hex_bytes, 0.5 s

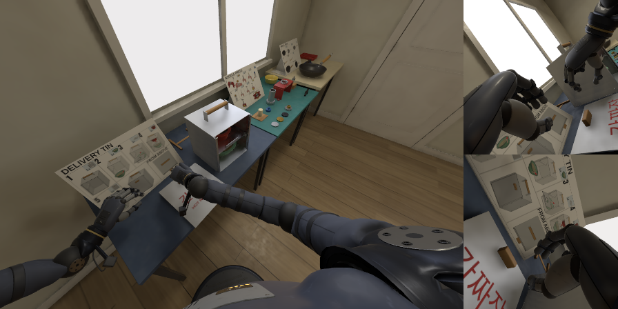R -216 592 396, -5 82 57, -90 -28 33, 35, tips 15 22 124, 24 72 125, 7 72 126, -10 41 66, -21 39 60. L -352 550 265, 25 64 73, -21 77 -60, 22, tips 15 -28 124, 21 -66 125, 4 -65 125, -13 -65 121, -27 -67 109. Base. Head -16 48. Camera 732, 0 74 67, 100 0 0

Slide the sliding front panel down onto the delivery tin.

8679438EEA61B6C9BEA1D800800800800800800800800800800800800800800800800800800800800800C3B800800800800800800800800800800800800800800800800800800800800
